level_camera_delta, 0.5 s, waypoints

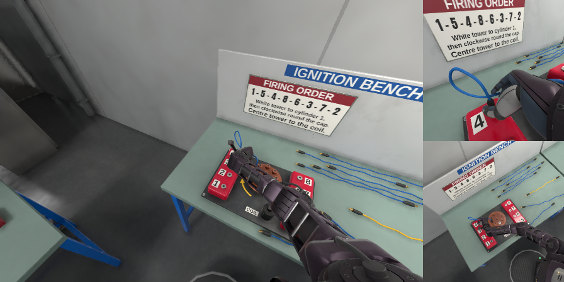R 153 634 557, -21 67 71, 96 -1 29, 17, tips 13 19 104, 12 60 105, 6 37 62, -8 33 55, -18 33 50. Base. Camera 1568, 0 72 70, 100 0 0

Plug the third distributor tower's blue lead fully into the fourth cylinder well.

R500498500500500500495t500503500i500496500r499500500l500500500 B500500500
